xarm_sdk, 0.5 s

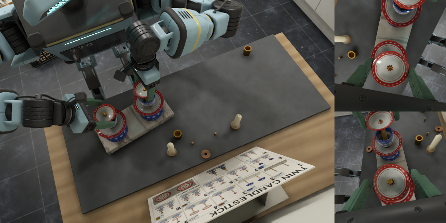R 460 -40 188, -11 63 -77, 98 18 1, 82. L 435 108 201, 3 -17 -99, -98 -18 0, 70. Base. Camera 886 70 916, -43 9 -90, 37 92 -8
right.set_servo_cartesian([460.1, -39.6, 188.2, 179.3, -40.1, 100.8])
right.set_gripper_position(636)
left.set_servo_cartesian([435.2, 108.0, 201.4, -179.9, -9.7, -79.9])
left.set_gripper_position(544)
base.move(0.0, 0.0, 0.0)

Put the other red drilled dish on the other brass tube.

right.set_servo_cartesian([460.2, -39.6, 188.0, 179.2, -40.1, 100.8])
left.set_servo_cartesian([435.3, 108.3, 186.6, -180.0, -9.7, -79.9])
left.set_gripper_position(637)
base.move(-0.1, 0.1, 0.0)
